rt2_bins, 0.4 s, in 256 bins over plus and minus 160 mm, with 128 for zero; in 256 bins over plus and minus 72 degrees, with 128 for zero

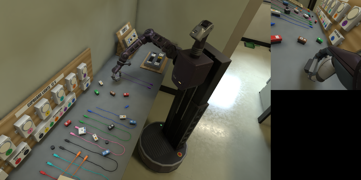R 394 -404 64, -5 16 -99, 97 24 -1, 39, tips 12 13 104, 20 65 105, 6 65 105, -9 35 47, -18 35 43. Base. Camera 798 639 1026, -36 -62 -70, -91 41 10

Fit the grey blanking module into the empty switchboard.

0 130 132 132 102 122 130 177 128 128 128 128 128 128 128 128 128 128 128 128 128 128 128 128 128 128
